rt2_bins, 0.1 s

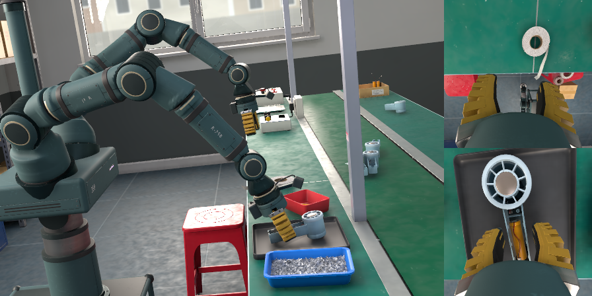R 701 -267 30, 37 3 -93, 8 -100 0, 46. L 640 269 186, 12 -4 -99, -16 -99 2, 61. Camera 652 -1549 562, -7 97 -23, 99 4 -12

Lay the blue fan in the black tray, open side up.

0 126 128 137 128 128 128 125 128 128 128 128 128 128 79
